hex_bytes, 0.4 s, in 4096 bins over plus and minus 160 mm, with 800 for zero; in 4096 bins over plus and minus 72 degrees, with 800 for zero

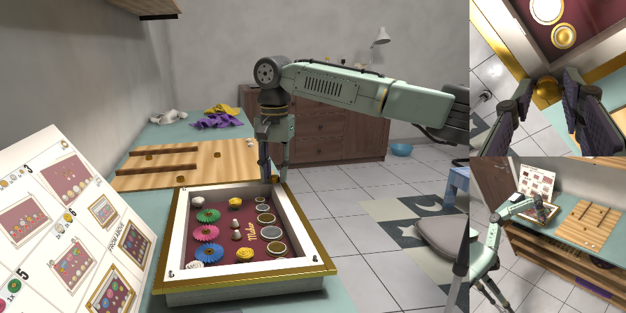R 83 308 692, 0 100 -1, -89 0 46, 33. Base. Camera 383, -2 35 94, 100 5 0

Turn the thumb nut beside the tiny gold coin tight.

80080080B804800306B99800800800
